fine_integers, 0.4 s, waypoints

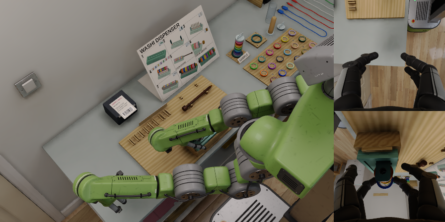R 431 100 103, 1 -71 -71, 100 1 0, 99, tips 18 -81 144, 18 35 147, -18 15 148, -18 -38 147. L 405 533 207, 9 -24 -97, -100 -1 -9, 49, tips 18 33 146, 18 -33 147, -18 -66 146, -18 46 147. Base. Camera -86 640 1462, 42 -33 -84, -68 -74 -5
43056,9982,10326,17448,17690,-7250,9938,1842,-8058,14423,1842,3480,14696,-1842,1510,14806,-1842,-3812,14665,40524,53324,20654,21247,-21318,3594,4937,1849,3260,14640,1842,-3277,14667,-1842,-6580,14633,-1842,4613,14652,0,0,0

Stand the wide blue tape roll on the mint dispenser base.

43000,9995,9196,17451,17690,-7258,9892,1842,-8083,14428,1842,3449,14691,-1842,358,14390,-1842,-2574,14485,40487,53296,19564,21247,-21319,3593,4924,1849,3251,14640,1842,-3335,14644,-1842,-6584,14635,-1842,4620,14646,1,2,-1
